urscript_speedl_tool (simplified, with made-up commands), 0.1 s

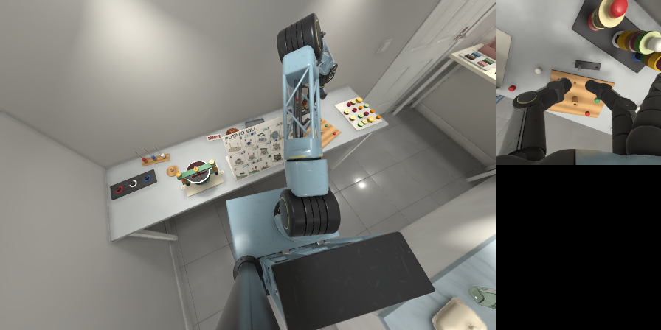R 414 821 847, 1 100 2, 62 -2 78, 23, tips 0 -24 176, 30 125 157, 0 22 178, -30 125 156. Base. Camera 983, 0 89 45, 100 0 0

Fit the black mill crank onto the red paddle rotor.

speedl(in_tool([-0.016, 0.017, 0.165, -0.01, -0.03, 0.18]), a=5)
rq_move(216)
set_thumb([0.000, 0.000, 0.000])
set_index([0.000, 0.000, 0.000])
set_middle([0.000, 0.000, 0.000])
set_ring([0.000, 0.000, 0.000])
set_base([0.000, 0.000, 0.00])
